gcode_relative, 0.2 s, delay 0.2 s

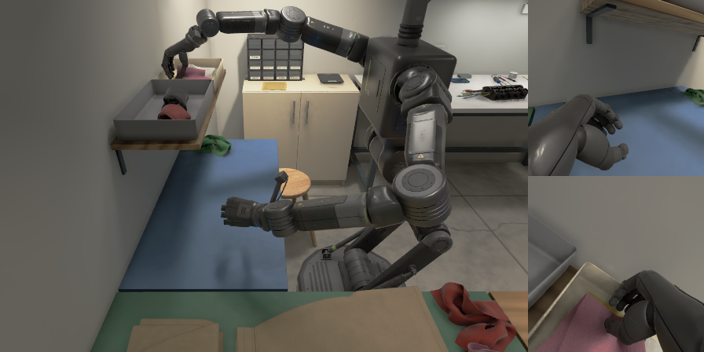R 748 -177 1188, 16 -1 -99, 99 -3 16, 18, tips 15 30 124, 21 64 125, 4 64 125, -12 64 122, -28 66 110. L 495 280 931, 6 -73 -68, -97 10 -20, 23, tips 15 -28 124, 21 -65 125, 4 -66 125, -13 -66 121, -28 -68 109. Base. Camera 430 1033 1538, -1 -84 -55, -100 1 0

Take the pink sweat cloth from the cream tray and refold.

T1 G91 G1 X-1.3 Y0.3 Z7.9 A-0.1 B-1.5 C0.0 S22.3
T1 M100 (thumb) 0.1 -1.4 -0.2
T1 M100 (index) 0.0 1.4 0.0
T1 M100 (middle) 0.0 1.4 0.0
T1 M100 (ring) 0.0 1.1 0.0
T1 M100 (little) 0.0 1.0 0.0
